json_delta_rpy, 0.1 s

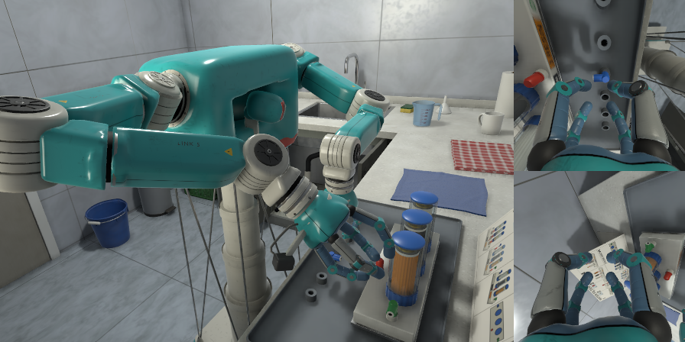R 504 -317 244, 75 18 -64, -37 91 -19, 33, tips 0 -23 123, 23 0 123, 0 23 123, -23 0 123. L 359 -81 93, 0 0 -100, -72 -69 0, 36, tips 0 25 123, 24 0 123, 0 -25 123, -24 0 123. Base. Camera 603 -714 566, -54 74 -40, 82 56 -7

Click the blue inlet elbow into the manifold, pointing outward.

{"right": {"position": {"x": 0.0, "y": -3.0, "z": 3.8}, "rotation": {"roll": -1.0, "pitch": -1.8, "yaw": 1.3}}, "left": {"position": {"x": -0.1, "y": -1.3, "z": -3.4}}}
